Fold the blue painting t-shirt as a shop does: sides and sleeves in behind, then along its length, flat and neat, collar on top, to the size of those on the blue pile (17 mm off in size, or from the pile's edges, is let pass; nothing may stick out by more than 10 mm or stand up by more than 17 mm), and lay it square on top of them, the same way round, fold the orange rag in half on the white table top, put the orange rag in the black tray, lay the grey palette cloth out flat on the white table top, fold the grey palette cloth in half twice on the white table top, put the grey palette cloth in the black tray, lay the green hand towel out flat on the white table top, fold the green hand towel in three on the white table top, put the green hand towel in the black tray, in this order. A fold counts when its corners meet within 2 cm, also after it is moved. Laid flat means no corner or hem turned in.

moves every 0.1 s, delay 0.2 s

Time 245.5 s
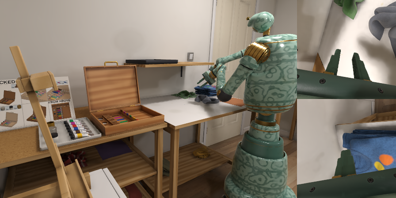C513 R664555739468585542551553432000e743484685 L607556630438565545552576462028e628559545

hold
hold
hold
R497508505498501499500
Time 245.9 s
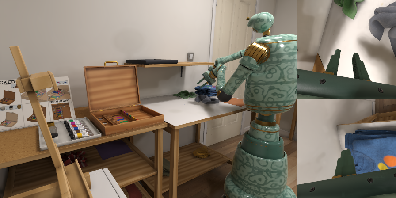C513 R664556740468585542551553432000e742485685 L607556630439565545552576462028e628559545

R493517511496502497500
R491522513495502496500
R491522513495501496500
R492521513495501496500
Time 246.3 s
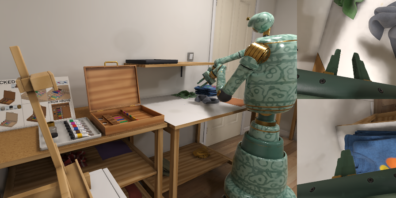C513 R662559743470587540551550430000e737486686 L607556630438564545552576462028e628559545

R492520512495502497500
R495516507
R499511502
R501508500
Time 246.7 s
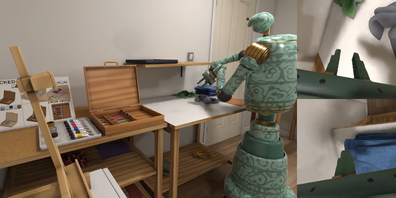C513 R658569748476591534552541425000e723494685 L607556630439565545552576462028e628559545

R501509499
R500509499
R500509499
R500509499
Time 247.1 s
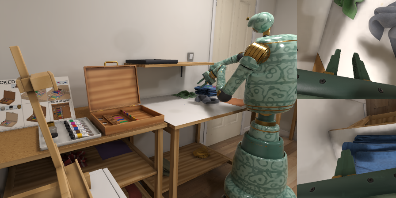C513 R658574749477591533552541425000e720498684 L607556630439565545552576462028e628559545

R500508499
R500504500
hold
hold
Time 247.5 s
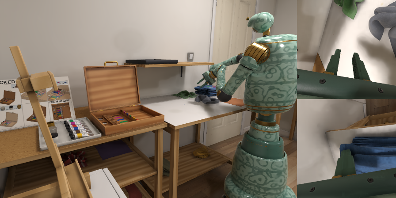C513 R658577749476591534552541425000e719500684 L607556630439565545552576462028e628559545

hold
R500502499
R499501498
R497501497
R496501496
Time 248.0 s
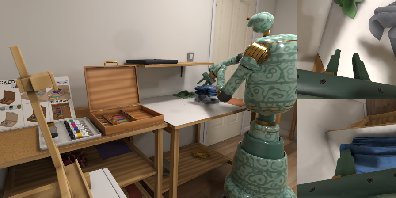C513 R658577749476591534552541425000e719500684 L607556630439565545552576462028e628559545

R495501495
R495501495
R495501495
R495501495
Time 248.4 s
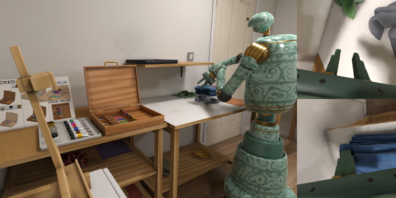C513 R656577747477591534552541425000e719500684 L607556630439565545552576462028e628559545

R495501495
R495501495
R495501495
R495501495e495497499
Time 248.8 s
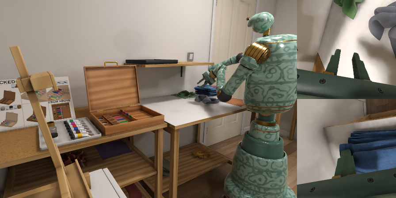C513 R655577746477591534552541425000e718499684 L607556630439565545552576462028e628559545

hold
R498501497
hold
hold
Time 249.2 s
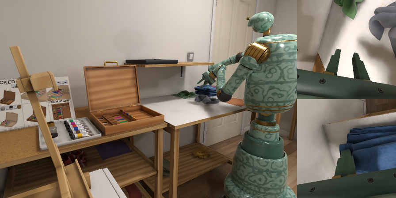C513 R653577745477591534552541425000e717498683 L607556630439565545552576462028e628559545

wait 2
R502501500
R504501500
R505501501
R506501502
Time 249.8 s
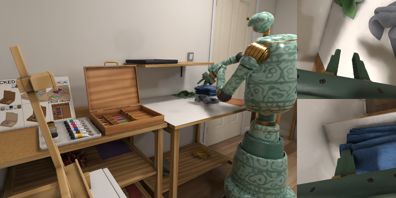C513 R653577745476591534552541425000e717498683 L607556630439565545552576462028e628559545

R506501502
R506501501
R506501502
R506500502500500499500
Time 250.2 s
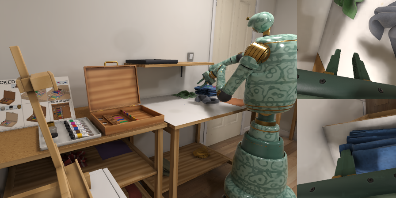C513 R655577745476591533552541425000e719498684 L607556630439565545552576462028e628559545

R505494501
R503486501
R501481500
R499480498
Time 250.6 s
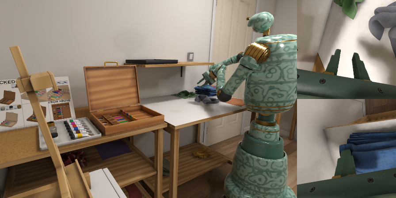C513 R657576746477591533552541425000e720497684 L607556630439565545552576462028e628559545

R496480493502500501500
R493480488503500502500
R491479484503500503500
R490479484503500503500
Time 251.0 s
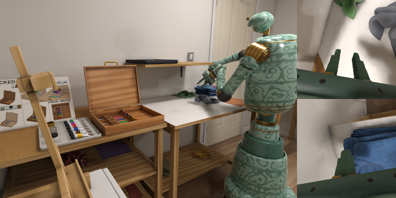C513 R655567744476590535552543426000e723492685 L607556630439565545552576462028e628559545

R490479484504500503500
R490479484504500503500
R491479484504500502500
R491480486504500502500
